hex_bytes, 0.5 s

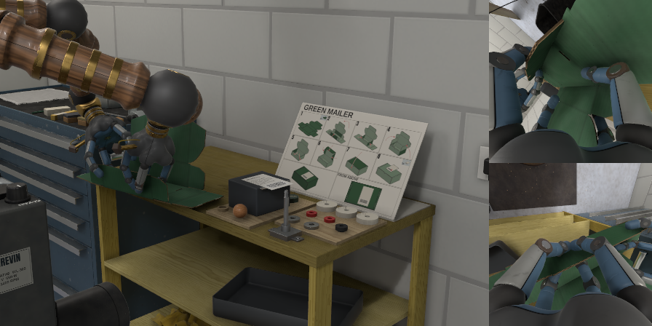R -288 536 1699, -32 91 28, 10 -27 96, 0, tips 0 -10 177, 13 -2 176, 0 10 177, -10 2 175. L -357 525 1862, 54 67 -52, -47 74 47, 72, tips 0 42 179, 90 1 178, 0 -50 179, -73 -1 179. Base. Camera 573, 0 27 96, 100 0 0

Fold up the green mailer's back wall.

6CE87B7B27E97EF819FFF8007F280280180180C7FF7F37F38008008006B87898858068178168DE8008008008008008008008008008008008006AD83B823
